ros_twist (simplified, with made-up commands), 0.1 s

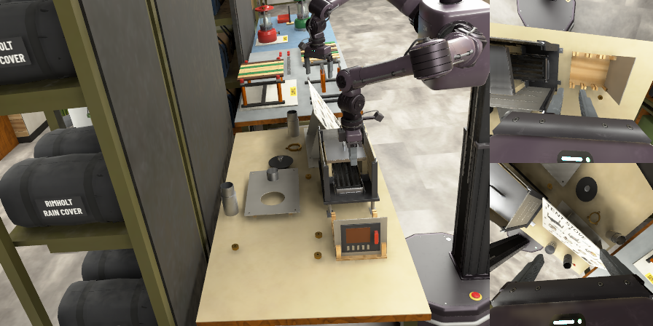R 491 -299 390, 0 0 -100, 74 -67 0, 110. L 418 272 273, 0 -1 -100, -2 100 -1, 30. Base. Camera 568 1658 1061, 14 -87 -48, -99 -8 -14

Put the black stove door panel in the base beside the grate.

right_twist: {linear: {x: 0.000, y: 0.000, z: 0.000}, angular: {x: 0.00, y: 0.00, z: 0.00}}
right_gripper: {position: 0.110}
left_twist: {linear: {x: -0.009, y: 0.265, z: -0.009}, angular: {x: 0.00, y: 0.00, z: 0.00}}
left_gripper: {position: 0.030}
cmd_vel: {linear: {x: 0.000, y: 0.000}, angular: {z: 0.00}}
